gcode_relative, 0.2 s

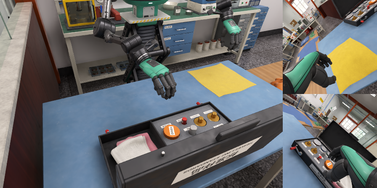R 657 -233 137, 35 11 -93, 88 31 36, 44, tips 15 18 124, 21 76 125, 4 76 125, -13 77 122, -28 79 109. L 430 286 145, 3 0 -100, -100 3 -3, 39, tips 14 -20 124, 22 -75 126, 4 -74 125, -12 -74 122, -28 -76 109. Base. Camera 1114 -537 546, -72 33 -61, 41 91 1

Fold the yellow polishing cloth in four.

T1 G91 G1 X-3.8 Y6.5 Z0.4 A0.0 B0.0 C0.0 S45.3
T1 M100 (thumb) -0.1 -1.2 0.0
T1 M100 (ring) 0.0 1.0 0.0
T2 G91 G1 X2.2 Y1.5 Z-0.3 A0.0 B0.0 C0.0 S41.2
T2 M100 (thumb) 0.9 1.3 0.0
T2 M100 (middle) 0.0 -2.0 0.1
T2 M100 (ring) 0.0 -2.0 0.0
T2 M100 (little) -0.1 -1.6 0.0
